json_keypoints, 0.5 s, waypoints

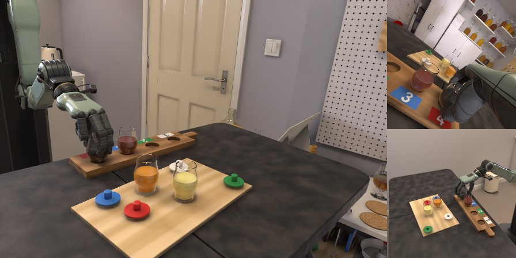R 583 -81 983, 35 -4 -94, 93 -14 35, 54, tips 20 17 149, 32 90 150, 8 90 150, -14 52 67. Camera 1181 -499 1293, -54 77 -32, 80 59 7
{"arm": {"points": [541.0, -75.7, 1095.4, 548.9, -76.1, 970.1, 617.1, -86.1, 996.1], "thumb": [19.8, 17.0, 148.7], "index": [31.6, 89.6, 150.3], "middle": [8.3, 89.9, 150.2], "ring": [-13.5, 51.7, 67.1]}}

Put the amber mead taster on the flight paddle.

{"arm": {"points": [543.6, -75.7, 1131.2, 535.1, -73.8, 1000.2, 634.1, -89.6, 1037.1], "thumb": [19.7, 2.0, 148.8], "index": [30.4, 106.3, 150.4], "middle": [8.3, 106.2, 150.3], "ring": [-13.5, 49.5, 78.7]}}
